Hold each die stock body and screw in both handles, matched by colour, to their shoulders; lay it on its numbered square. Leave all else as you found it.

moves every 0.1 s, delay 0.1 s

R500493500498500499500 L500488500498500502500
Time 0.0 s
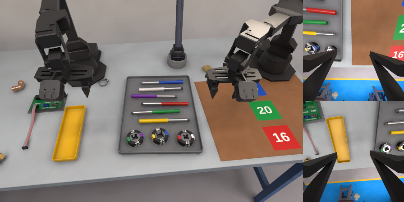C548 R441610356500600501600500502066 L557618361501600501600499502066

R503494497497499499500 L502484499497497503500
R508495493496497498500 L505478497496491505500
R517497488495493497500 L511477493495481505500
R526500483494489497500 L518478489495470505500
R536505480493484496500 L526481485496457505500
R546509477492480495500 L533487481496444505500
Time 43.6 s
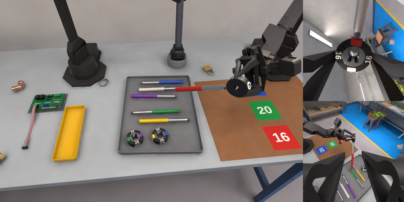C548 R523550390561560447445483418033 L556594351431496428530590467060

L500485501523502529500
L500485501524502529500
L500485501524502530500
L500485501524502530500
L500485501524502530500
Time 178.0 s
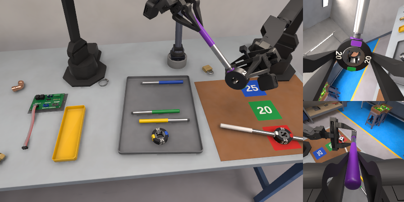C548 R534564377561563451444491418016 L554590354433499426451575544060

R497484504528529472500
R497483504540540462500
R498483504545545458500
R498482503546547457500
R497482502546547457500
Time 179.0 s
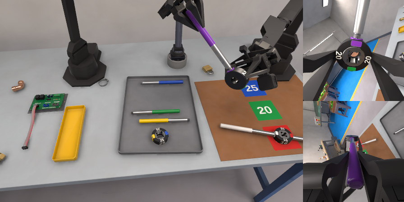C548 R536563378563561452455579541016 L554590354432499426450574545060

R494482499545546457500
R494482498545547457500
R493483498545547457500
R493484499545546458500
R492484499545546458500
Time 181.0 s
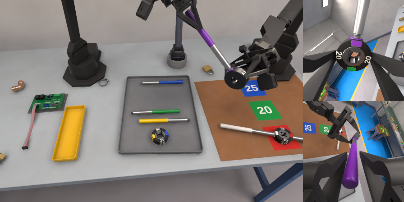C548 R534563377560563451489445417026 L554590354432499426451575545060

R496481498451455535500
R496481499450454537500
R496482500450454537500
R497482501451454536500
R499482503451453535500
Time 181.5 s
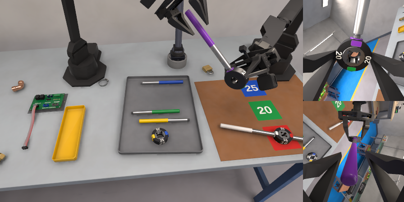C548 R534563376560561449561423479048 L554590354432499426451575545060

R499482504451453536500
R498483504451454536500
R497484504451454536500
R498484505452454536500
R497485505452454536500
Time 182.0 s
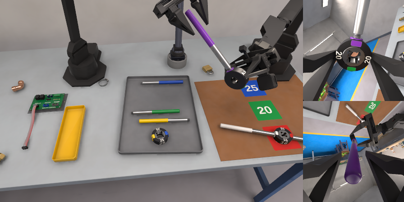C548 R535562376562560449573479565048 L554590354432499426451575545060

R496486505452454536500
R496486506452454536500
R496487506452454536500
R495487505452454536500
R494488505452453537500
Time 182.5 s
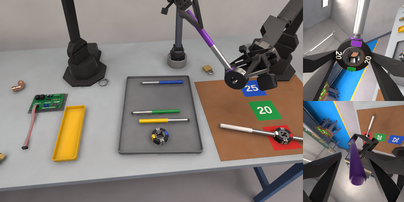C548 R536562377563560451508558581048 L554590354432500426451575545060

R494488505452454537500
R493488504451454537500
R493487503451454537500
R493487502451453537500
R492488502451453538500
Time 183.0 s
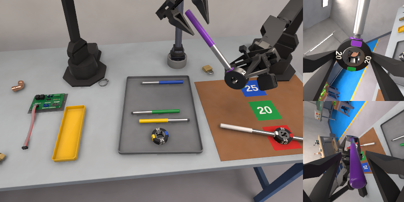C548 R535563378563562452434575510048 L554590354432500426451575545060

R493487502451453538485
R493486501451453538500
R493486500453456535500
R494485501465468524500
R495485501480482512500
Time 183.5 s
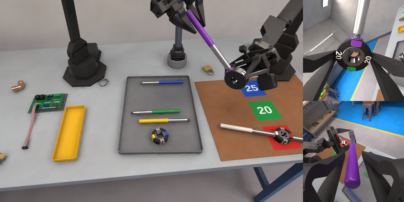C548 R534564377561563452431510428033 L554590354432500426451575545060

hold
hold
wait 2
R495485503498500497467
hold
hold
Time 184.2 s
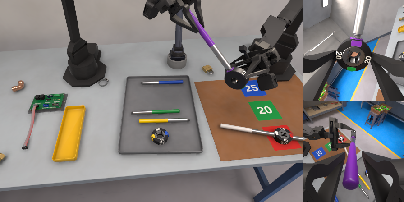C548 R534564377560563451444490418033 L554590354432500426451575545060

hold
hold
hold
hold
hold
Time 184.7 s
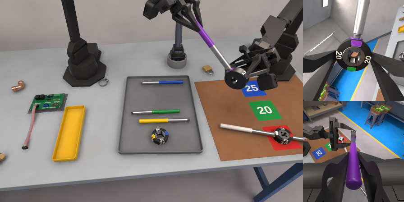C548 R534564377560563451444490418015 L554590354432500426451575545060

R496484503506507490500
R497484504521521478500
R497483504534535467500
R497483504542543460500
R497482503544546458500
R497482502544546458500
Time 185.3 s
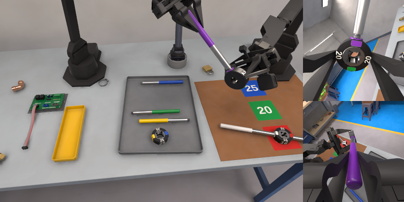C548 R534564378561563452424530442015 L554590354432500426451575545060

R496482501544546458500
R495482500544546458500
R495482500544547458500
R494482500544546458500
R494483499544546459500
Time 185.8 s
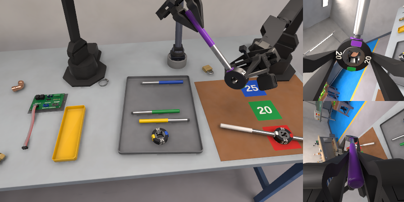C548 R535563378562562452445578530016 L554590354432500427451574545060

R494483500544546458500
R494483500544546459500
R494483500544546458500
R494484500544546459500
R493484500544546459500
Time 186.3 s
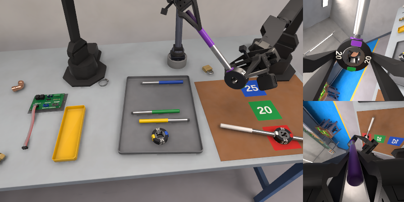C548 R535563377562561451523546586016 L554590354432500427451575545060

R493485500544546459500
R493485500544546459500
R493484500543546459500
R493485500543546459500
R493485500543547459500
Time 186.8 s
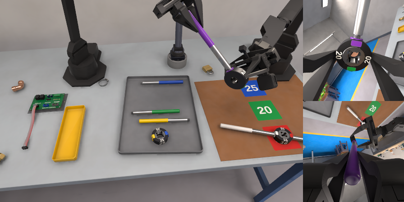C548 R535563377561561450577466553016 L554590354432499427451575545060

R493485500544547459500
R493486501544547459500
R493486501545547458500
R494486502545546458500
R494487502545546458500
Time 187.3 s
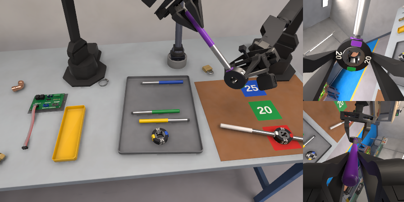C548 R534563377560562450552422465016 L554590354432499427451574545060

R494487502545546459500
R494487503545546459500
R494487503537539466510
R495486503523525477504
R495485502502504494508
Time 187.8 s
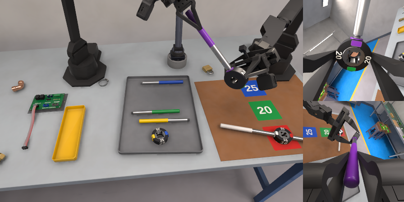C548 R534564377561563451474458413018 L554590354432499427451574545060

R495484501479482512500
R495483500463466526526
R495483500455457533500
R495483501452454536500
R496483501452454536500
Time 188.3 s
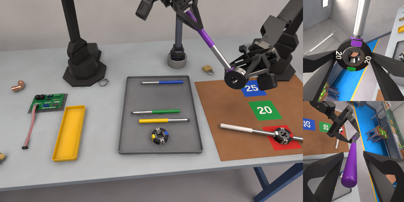C548 R534563377560562450501437422044 L554590354432499427451575545060

R496482501452455536500
R496482501452455536500
R497482502452454536500
R498482503452453535500
R499482504453453535500
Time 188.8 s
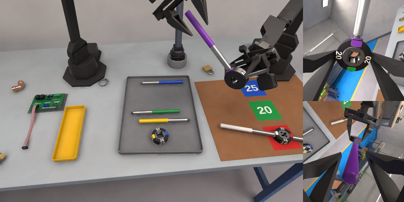C548 R534563376560562449570429496048 L554590354432500427451575545060

R499482504453454534500
R498483504453454535500
R498483503452454535500
R497484504452454535500
R497484504453454535500
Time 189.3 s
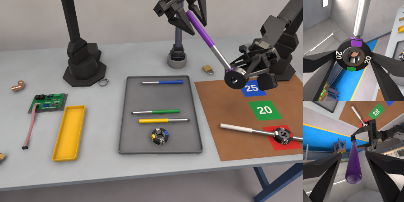C548 R535563377562561450566494575048 L554590354432500426451575545060

R496485505453454535500
R496486505454454535500
R496486505454454535500
R495487504453454535500
R494486503453454535500
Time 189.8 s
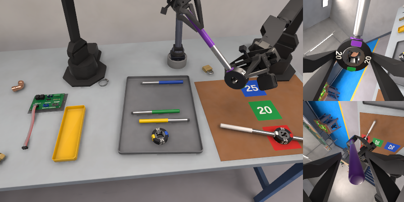C548 R535563378562561452494565576048 L554590354432500426451575545060

R494486503453454535500
R493487502453455536500
R493487501452454536500
R493486501451454536500
R493486501452454536500
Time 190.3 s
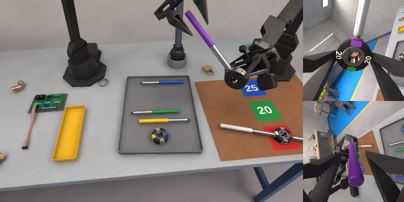C548 R535564378562563453428569499048 L554590354432500426451575545060

R493486500452454537485
R492486501452454537500
R493486501460461530500
R494485501474475518500
hold
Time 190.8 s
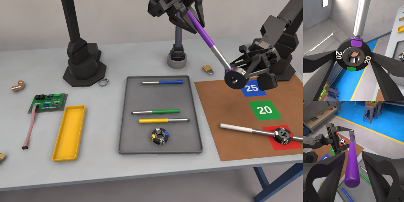C548 R534564377560563451435503424033 L554590354432500426451575545060

hold
hold
R495485502
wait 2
R494482504497500496500
R493479505496499494500
R493478506495499492500
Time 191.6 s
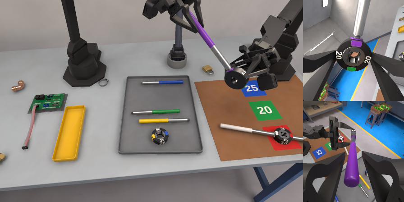C548 R534564377560563451444490418033 L554590354432500426451575545060

R492475506494499489500
R491475506494499489500
R491476506494499490467
hold
hold
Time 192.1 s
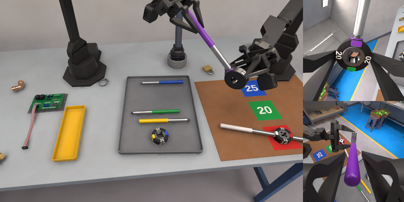C548 R534564378564558450444490418029 L554590354432500426451575545060

hold
hold
hold
R492477505500502493500
R493477506514513482500
R494477507530525469500
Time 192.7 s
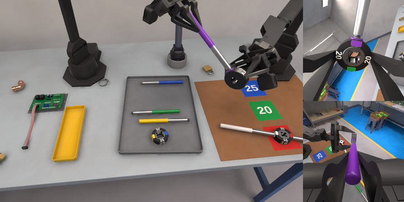C548 R534564378565556449444490418016 L554590354432500426451575545060

R494477507543535459500
R495476508548540455500
R495476507550541454500
R495475507550541454500
R495474506549541453500
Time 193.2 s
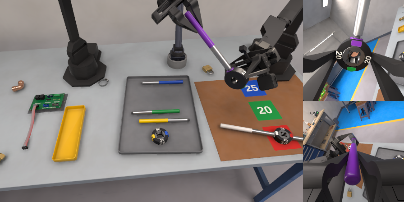C548 R534564378566556450425556464016 L554590354432500426451575545060

R494474504548541453500
R494473504548541454500
R494474504548540454500
R493474504548540454500
R493474503548541454500
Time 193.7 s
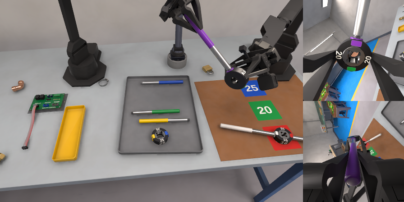C548 R535563378567555450474581553016 L554590354432500427452576544060

R492474503548540454500
R491475503548541454500
R491476503548540455500
R490477503548540455500
R490478504548540455500
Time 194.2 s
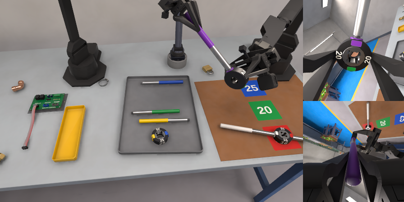C548 R535563377567553448550519584016 L554590354432500427452575544060

R490478504548541455500
R490479504548541455500
R490479505548541455500
R490479506549541455500
R491480507549541454500
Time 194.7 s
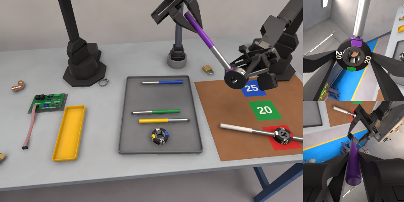C548 R534563376565554447573437526016 L554590354432500427451575544060

R492480508549541454500
R492480508549541454500
R493480508549541454500
R493480509547539456510
R493479508534528467504
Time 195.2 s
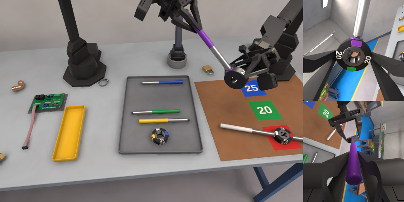C548 R533564377564556447517423439016 L554590354432499427451575544060

R493478507515513482510
R493477505489493502500
R493475503468476519523
R493474503454465531500
R493474503448460536500
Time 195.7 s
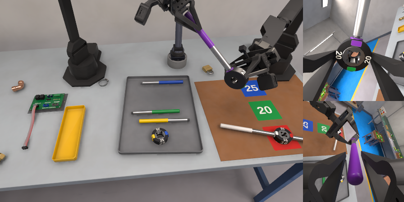C548 R533564377564556448498433425035 L554590354432500427451575545060

R494473503446458537500
R495473503446458537500
R495473504446458536500
R496473505447458536500
R495474506447458536500
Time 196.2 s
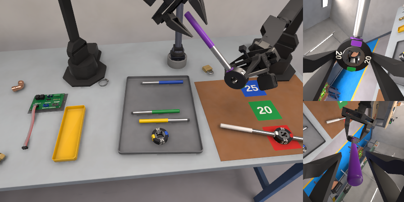C548 R534563377565555447566425502048 L554590354432500427451575545060

R495475506448459536500
R495475506448459535500
R495475506448459535500
R494476506448459536500
R493477506448459536500
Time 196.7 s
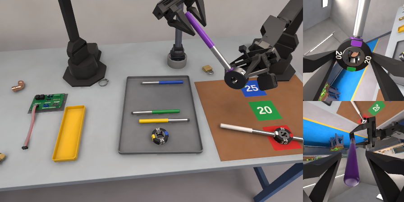C548 R535563377567554448563496577048 L554590354432500427451575545060

R492478506448459536500
R492478506448459536500
R492479505448459536500
R491479505447459536500
R491479505447459536500
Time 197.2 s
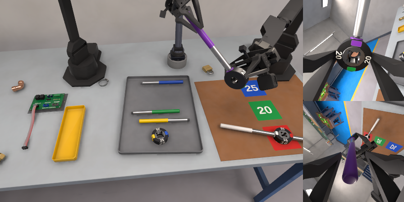C548 R535563378567555450494571570048 L554590354432500427451575545060

R490480504447459536500
R490480504447459537500
R489481503447459538500
R488480503447459538500
R489479502449461536500
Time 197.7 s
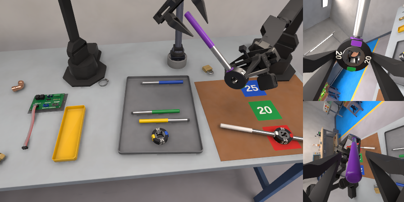C548 R535564379567556451431571487048 L554590354432500427451575545060

R490478502462472525500
hold
R492478504490494502500
hold
hold
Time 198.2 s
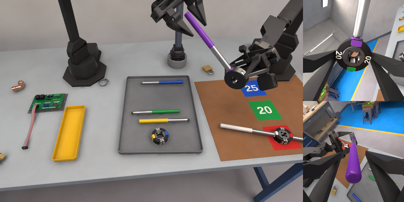C548 R534564378565557449427527437048 L554590354432500427451575545060

R492478504481486509485
R491478503468475520500
R491478503468476520500
hold
R491478503491494502500
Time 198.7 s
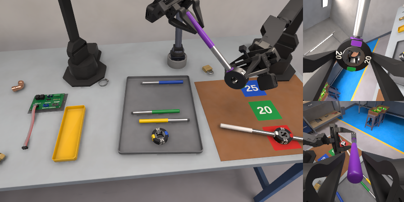C548 R534564378565557449440497420033 L554590354432500427451575545060

hold
hold
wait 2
R492477503497500495467
hold
hold
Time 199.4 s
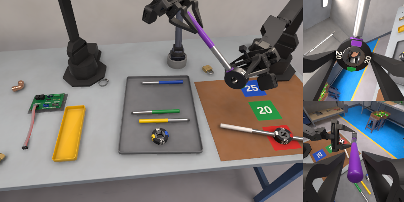C548 R534564378565557449445489417033 L554590354432500427451575544060

hold
R491478503498501496500
hold
hold
R492478504
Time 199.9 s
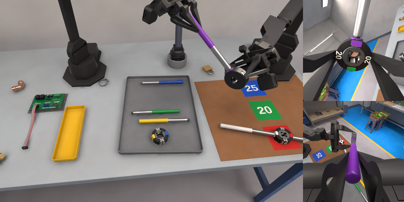C548 R534564378565557449444489418016 L554590354432500427451575544060

R493479505507507489500
R495481505522519477500
R497481506537530465500
R497481507545537458500
R498480506548540456500
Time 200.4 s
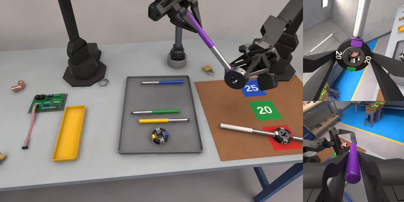C548 R534564378565557450429523434015 L554590354432500427451575544060

R498479506549540455500
R498479505548540456500
R498478504547540456500
R497478503547540456500
R497478503547540456500
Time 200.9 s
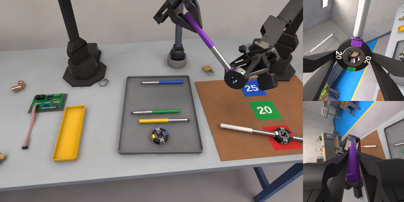C548 R535564378567556450444581516015 L554590354432500427452575544060

R497478502547540456500 L504475500
R496478502547540456500
R496478501546540456500
R495478501546540456500
R494479501546540456500
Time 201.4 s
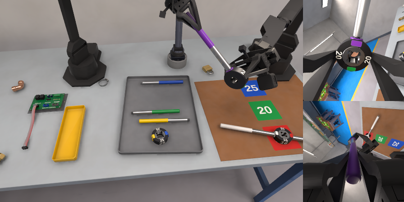C548 R535563378567554449517556581015 L554590355432500427452575544060

R493480500546540457500
R493481501546540457500
R492482501546540457500
R492482501546540457500
R492483501546540457500
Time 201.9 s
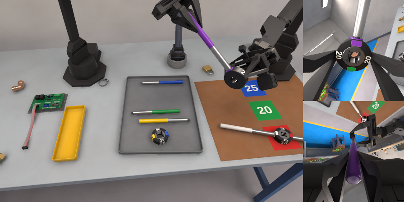C548 R534563377566554447572474564015 L554590355432499427451575545060

R492483502546540457500
R492484503547540456500
R493484504547540456500
R493484505548541456500
R494485506549541456500
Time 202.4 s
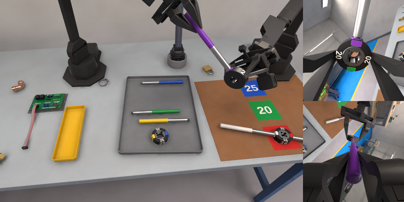C548 R533563377564555446555418482015 L554590355432499427451575545060

R494485506549541456500
R495484507548541456500
R496484507548541455500
R496483506540534462510
R496483506525521475504
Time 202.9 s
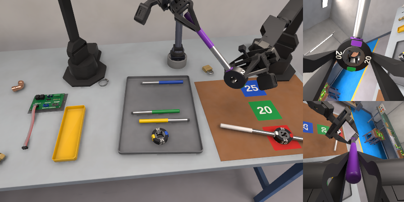C548 R533564377564557448480447418015 L553590355432499427452575545060

hold
hold
R495481503491494502507
R495480501474481515500
R495479500459469527524
